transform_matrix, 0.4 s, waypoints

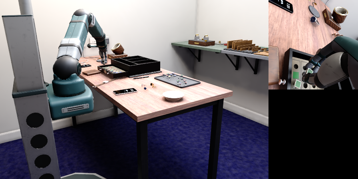R 421 638 81, 6 2 -100, 46 89 4, 10, tips 15 33 125, 22 58 126, 4 58 125. Base. Camera -80 -1011 419, 39 87 -31, 91 -42 -3
matrix: -0.888 0.457 0.060 0.421 0.458 0.889 0.016 0.638 -0.046 0.042 -0.998 0.081; gripper: 0.010; thumb: 0.015 0.033 0.125; index: 0.022 0.058 0.126; middle: 0.004 0.058 0.125
base: 0.000 0.000 0.000

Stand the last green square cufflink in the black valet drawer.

matrix: -0.898 0.436 0.064 0.415 0.438 0.899 0.025 0.666 -0.046 0.050 -0.998 0.060; gripper: 0.000; thumb: 0.016 0.040 0.123; index: 0.021 0.053 0.124; middle: 0.004 0.056 0.124
